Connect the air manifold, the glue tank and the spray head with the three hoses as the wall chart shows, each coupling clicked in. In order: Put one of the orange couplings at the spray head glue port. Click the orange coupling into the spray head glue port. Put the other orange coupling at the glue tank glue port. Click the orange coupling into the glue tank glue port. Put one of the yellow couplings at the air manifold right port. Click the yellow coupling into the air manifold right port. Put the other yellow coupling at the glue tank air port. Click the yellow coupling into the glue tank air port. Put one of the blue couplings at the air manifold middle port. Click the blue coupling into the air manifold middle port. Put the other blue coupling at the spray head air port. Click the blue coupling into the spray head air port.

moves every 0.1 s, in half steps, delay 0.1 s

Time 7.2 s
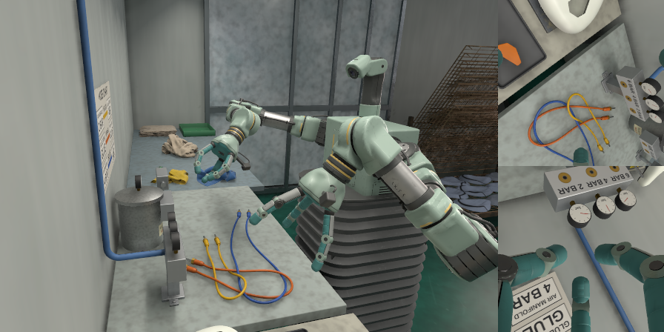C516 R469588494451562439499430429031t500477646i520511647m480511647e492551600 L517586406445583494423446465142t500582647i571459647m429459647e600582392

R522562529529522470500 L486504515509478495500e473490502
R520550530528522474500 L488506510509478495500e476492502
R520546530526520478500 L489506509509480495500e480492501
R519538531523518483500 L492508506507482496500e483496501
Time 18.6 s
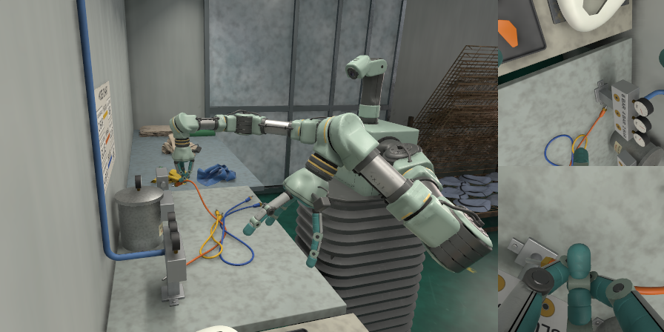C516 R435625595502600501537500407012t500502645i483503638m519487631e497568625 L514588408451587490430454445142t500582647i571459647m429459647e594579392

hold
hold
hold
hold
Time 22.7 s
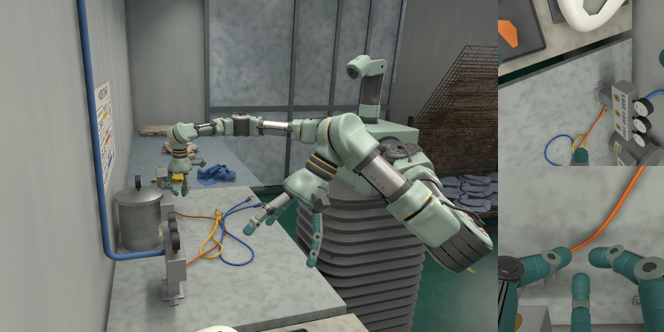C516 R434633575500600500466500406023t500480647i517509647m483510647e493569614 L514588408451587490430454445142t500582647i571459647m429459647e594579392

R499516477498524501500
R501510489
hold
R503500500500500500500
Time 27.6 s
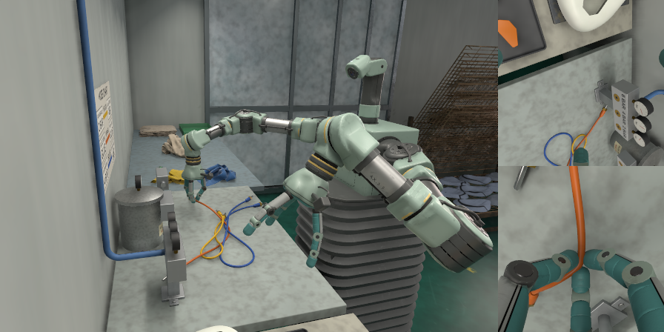C516 R447640582500600500406500467006t500489648i509505648m490505648e500566629 L514588408451587490430454445142t500582647i571459647m429459647e594579392

R518532530500536500500
R515542527500528500500
R510548521500516500500
R506544513
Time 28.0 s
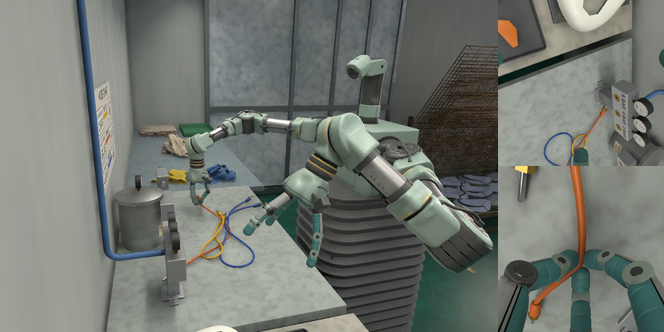C516 R450646587500600500401500488006t500489648i510505648m490505648e501569632 L514588408451587490430454445142t500582647i571459647m429459647e594579392

R504530507500500500500
hold
hold
hold
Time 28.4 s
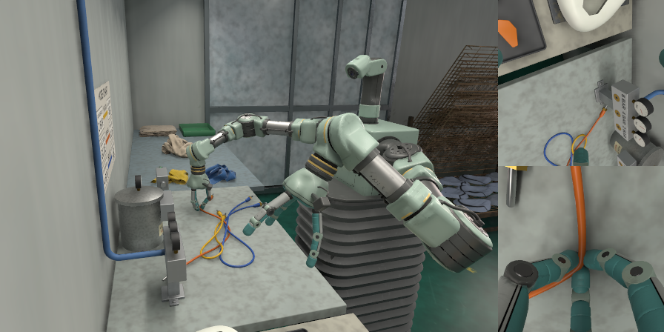C516 R450651588500600500401500489006t500489648i509505648m490505648e502571633 L514588408451587490430454445142t500582647i571459647m429459647e594579392

hold
Rt500518490i478487485m522487485
Rt500508494i488493491m512493491
Rt500490498i506504497m494504497
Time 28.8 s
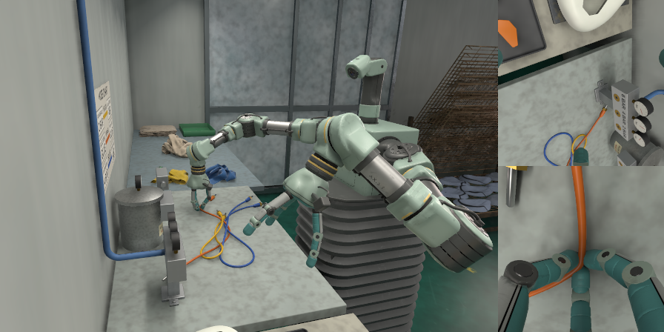C516 R450651588500600500401500489006t500489648i510505648m490505648e502571633 L514588408451587490430454445142t500582647i571459647m429459647e594579392

Rt500480499i518510499m483510499
Rt500479500i520512500m481511500
Ri515509501
Rt500495500i506504500m493504500
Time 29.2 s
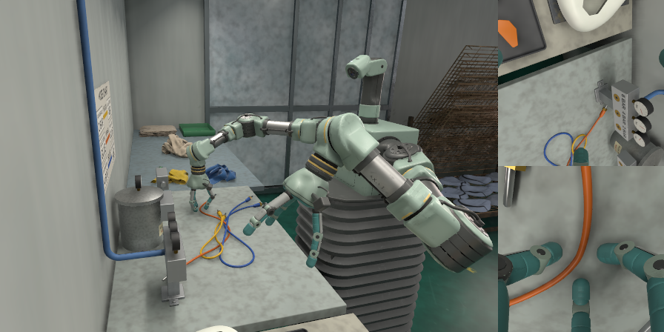C516 R450651588500600500401500489047t500468647i527515646m474515646e502571633 L514588408451587490430454445142t500582647i571459647m429459647e594579392

Rm498501500
Rt500501500
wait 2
R507480518500506500500t500505500i496498500m504498500
R513462534500514500500m508495500
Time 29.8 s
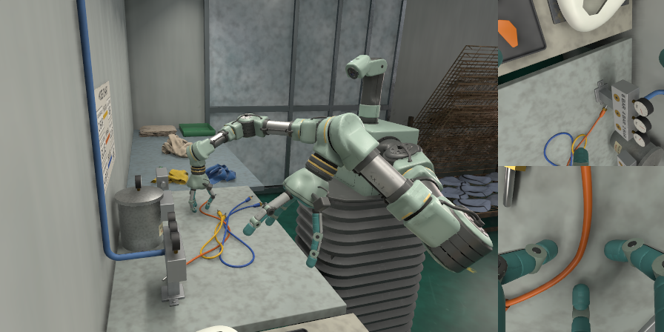C516 R450651588500600500401500489049t500468647i528516646m472516646e502571633 L514588408451587490430454445142t500582647i571459647m429459647e594579392

R519436560500524500500t500505500i496498500m504498500
R525422576500530500500t500505500i496498500m504498500
R530412590500536500500t500504500i497498500m503498500
R534416595500538500500i497498500
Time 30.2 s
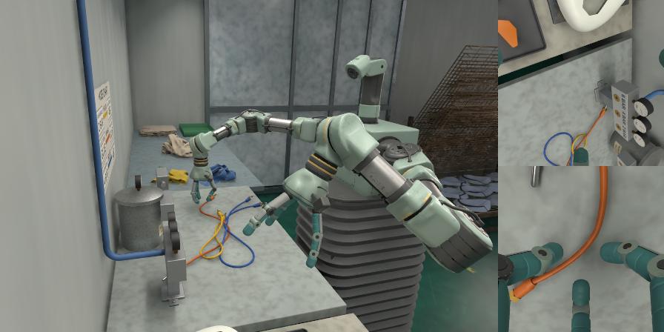C516 R453643597500600500400500500038t500474647i524514646m477513646e506567640 L514588408451587490430454445142t500582647i571459647m429459647e594579392

R533446598500538500500t500504499i496497499m505497499
R531480595500536500500t500501500i498499500m501500500
R527510577500530500500
R520518557500520500500
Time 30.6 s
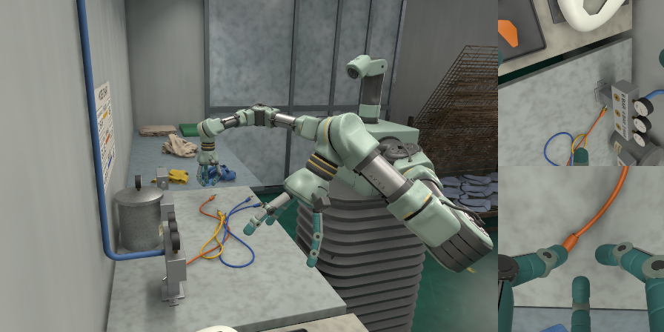C516 R459633615500600500403500525029t500478646i520512646m481511646e519563654 L514588408451587490430454445142t500582647i571459647m429459647e594579392

R512516529502510499500t500499500
hold
R501500502
hold
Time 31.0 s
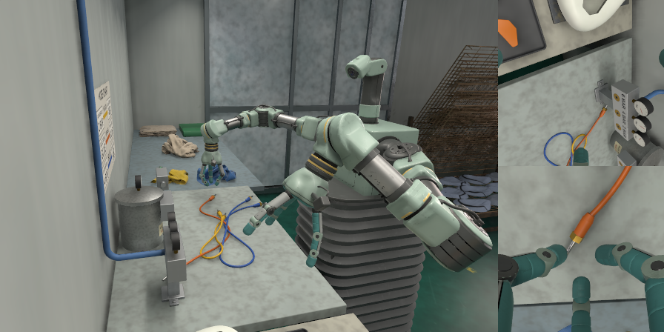C516 R461635621500600500405500532031t500477646i520512646m480512646e521564656 L514588408451587490430454445142t500582647i571459647m429459647e594579392

hold
R500516494
R497536487498502501500e487506488
R493558482
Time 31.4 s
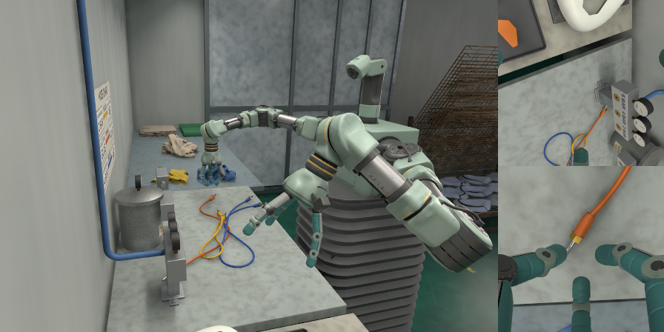C516 R461637620500600500405500532031t500476646i520512646m480512646e520565655 L514588408451587490430454445142t500582647i571459647m429459647e594579392

R493562482
R494554487
R499544493
R500534497
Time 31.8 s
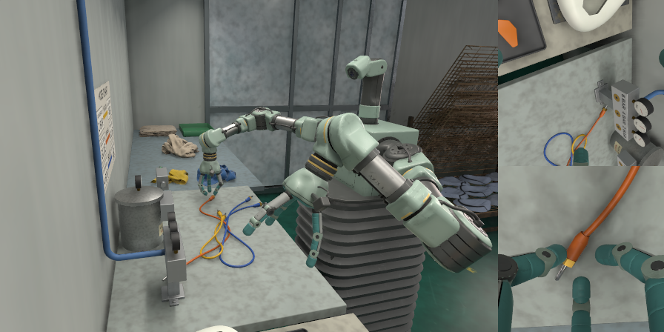C516 R459647617500600500405500533031t500476646i520512646m480512646e517568652 L514588408451587490430454445142t500582647i571459647m429459647e594579392

R502528499
R502518499
hold
hold
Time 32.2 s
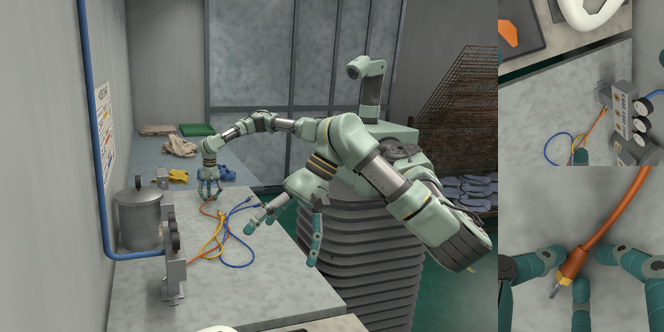C516 R459652617500600500405500533031t500476646i520512646m480512646e516570652 L514588408451587490430454445142t500582647i571459647m429459647e594579392

hold
Rt500504500i497498500m503498500
hold
Rt500504500i497498500m504498500
Rt500505500i496498500m504498500
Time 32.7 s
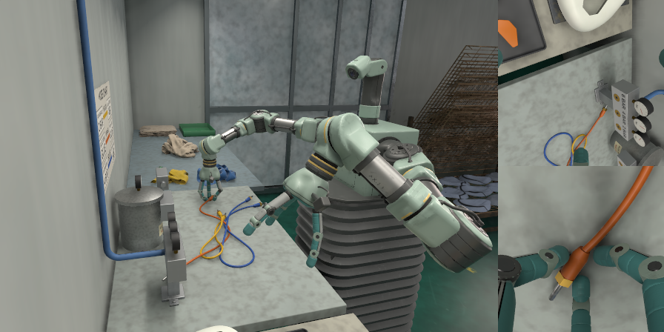C516 R459652617500600500405500533025t500480647i517510646m482511646e516570651 L514588408451587490430454445142t500582647i571459647m429459647e594579392

Rt500499500i497498500m499500500
Rt500499500i496498500m499500500
Ri496497500
Ri496497500
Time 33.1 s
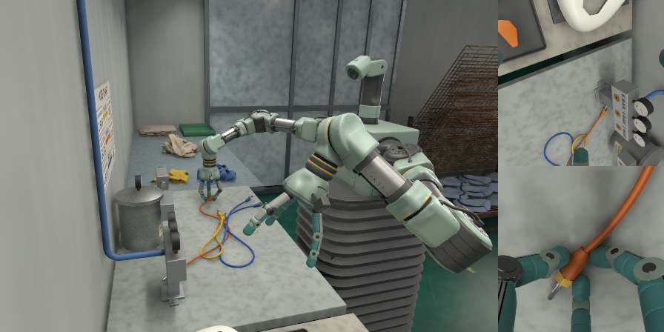C516 R459652617500600500405500533023t500480647i514509647m482510646e516570651 L514588408451587490430454445142t500582647i571459647m429459647e594579392

Rt500507497i492495496m509495496
Rt500522489i477486483m526485484
Rt500533479i466480467m537479469
Rt500534476i465477463m533479467
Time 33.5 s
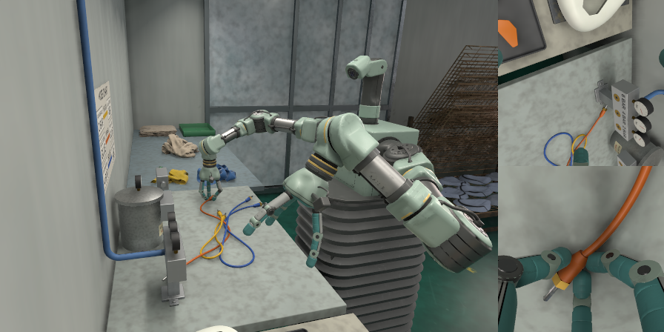C516 R459652617500600500405500533008t500482646i506508643m494507641e516570652 L514588408451587490430454445142t500582647i571459647m429459647e594579392

Ri469478466m528480471
Ri469478468
R503496500
Rt500533478
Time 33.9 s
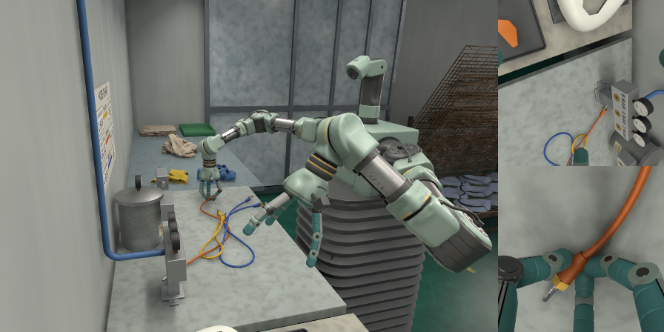C516 R459653617500600500405500533008t500483645i505508642m495507641e516570652 L514588408451587490430454445142t500582647i571459647m429459647e594579392

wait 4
R502496499
hold
hold
R502474499500494500500
R502450499500484500500
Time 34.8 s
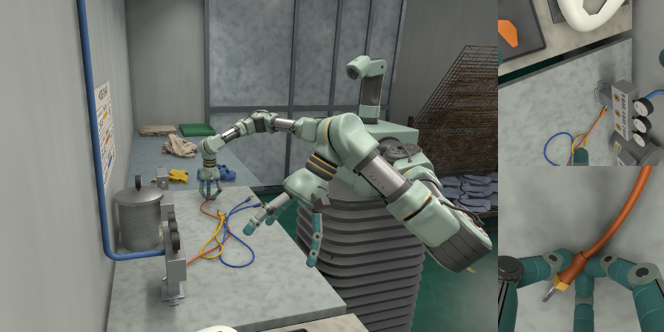C516 R459652617500600500405500532008t500483645i505508643m495507641e516569652 L514588408451587490430454445142t500582647i571459647m429459647e594579392

R499428496500466500500
R498424494500452500500
R494434490500440500500
R492450488500434500500
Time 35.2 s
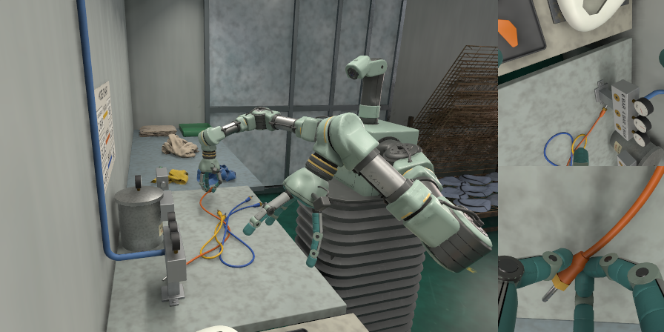C516 R458640616500600500400500507008t500483645i505508643m495507641e517566652 L514588408451587490430454445142t500582647i571459647m429459647e594579392

R490460485500430500500
R491464487502430499500
R491464487502430499500
R491466487502432499500
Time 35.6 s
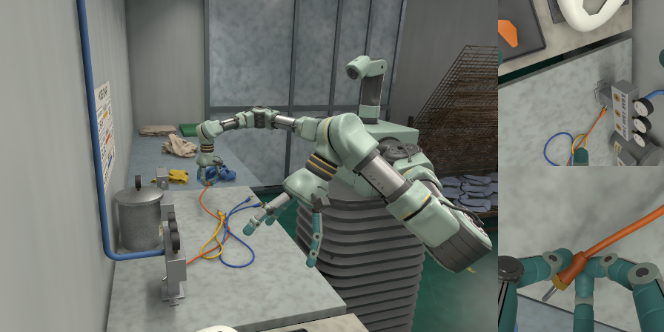C516 R456633614500600500406500466008t500483645i505508643m495507641e516564651 L514588408451587490430454445142t500582647i571459647m429459647e594579392

R490468482499432498500e484488482
R489470481499430498500
R486472480499430498500i470477467
R485474479500430500500
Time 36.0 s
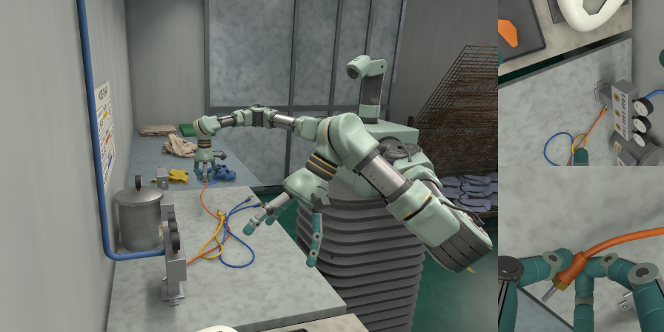C516 R454629611501600500425501434008t500483645i505508643m495507641e514563649 L514588408451587490430454445142t500582647i571459647m429459647e594579392

R482480476500432500500
R482482473500432500500
R481484472499430498500
R481484472499430498500
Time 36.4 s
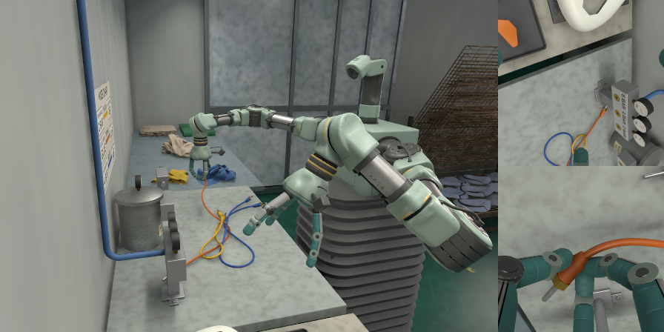C516 R450625606502600500463501407008t500483645i505508642m495507641e509563644 L514588408451587490430454445142t500582647i571459647m429459647e594579392

R481484472499430498500
R481486472500430500500
R479486473500432500500
R474488472500434500500
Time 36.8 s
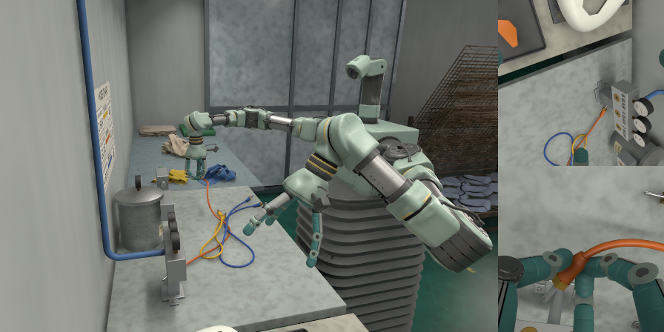C516 R447623601502600500500500400008t500483645i505508642m495507641e506564639 L514588408451587490430454445142t500582647i571459647m429459647e594579392

R464494473499442498500
R451504473499452498500
R451510479500466500500
R456512485500478500500
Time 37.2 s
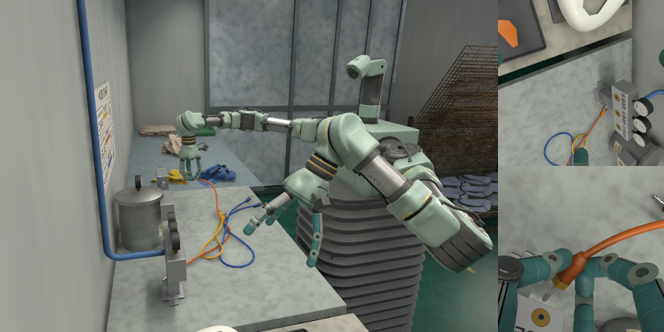C516 R439624596504600501536499407008t500483645i505508642m495507641e499566629 L514588408451587490430454445142t500582647i571459647m429459647e594579392

R475506492
R490500498
R501498502500500503500
hold
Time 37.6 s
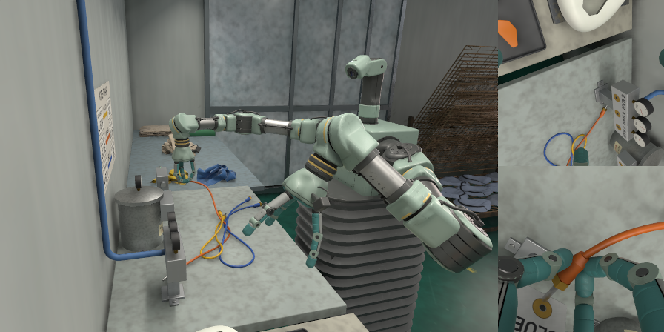C516 R435625595503600501540499408008t500483645i505508642m495507641e497567625 L514588408451587490430454445142t500582647i571459647m429459647e594579392

hold
R496496495
R491496489502498499500
R488496486
